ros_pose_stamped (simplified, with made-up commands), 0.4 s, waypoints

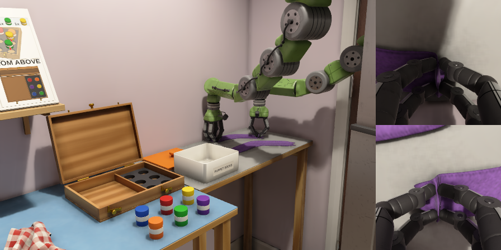R 605 -14 15, 0 0 -100, 65 76 0, 0, tips 18 -9 144, 18 6 144, -18 8 144, -18 -8 143. L 648 224 17, 4 0 -100, -26 97 -1, 0, tips 19 6 147, 18 -9 146, -18 -8 148, -18 7 148. Base. Camera -759 970 473, 89 -39 -24, -41 -91 -3
right_pose: {position: {x: 0.6052, y: -0.0139, z: 0.0152}, orientation: {x: 0.348, y: 0.937, z: -0.001, w: 0.000}}
right_gripper: {position: 0.0000}
right_thumb: {thumb_x: 0.0184, thumb_y: -0.0090, thumb_z: 0.1437}
right_index: {index_x: 0.0184, index_y: 0.0065, index_z: 0.1435}
right_middle: {middle_x: -0.0184, middle_y: 0.0076, middle_z: 0.1437}
right_ring: {ring_x: -0.0184, ring_y: -0.0081, ring_z: 0.1435}
left_pose: {position: {x: 0.6478, y: 0.2236, z: 0.0167}, orientation: {x: -0.131, y: 0.991, z: -0.001, w: 0.020}}
left_gripper: {position: 0.0000}
left_thumb: {thumb_x: 0.0187, thumb_y: 0.0064, thumb_z: 0.1472}
left_index: {index_x: 0.0184, index_y: -0.0091, index_z: 0.1463}
left_middle: {middle_x: -0.0184, middle_y: -0.0080, middle_z: 0.1478}
left_ring: {ring_x: -0.0184, ring_y: 0.0072, ring_z: 0.1482}
base: {forward: 0.0000, left: 0.0000, turn_left: 0.000}

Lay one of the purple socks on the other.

right_pose: {position: {x: 0.5954, y: -0.0151, z: 0.0529}, orientation: {x: 0.345, y: 0.939, z: -0.002, w: -0.001}}
right_thumb: {thumb_x: 0.0184, thumb_y: 0.0107, thumb_z: 0.1330}
right_index: {index_x: 0.0184, index_y: -0.0221, index_z: 0.1253}
right_middle: {middle_x: -0.0184, middle_y: -0.0223, middle_z: 0.1252}
right_ring: {ring_x: -0.0184, ring_y: 0.0219, ring_z: 0.1253}
left_pose: {position: {x: 0.6343, y: 0.2210, z: 0.0525}, orientation: {x: -0.138, y: 0.990, z: -0.001, w: 0.019}}
left_thumb: {thumb_x: 0.0187, thumb_y: -0.0220, thumb_z: 0.1295}
left_index: {index_x: 0.0184, index_y: 0.0279, index_z: 0.1214}
left_middle: {middle_x: -0.0184, middle_y: 0.0319, middle_z: 0.1200}
left_ring: {ring_x: -0.0184, ring_y: -0.0345, ring_z: 0.1183}
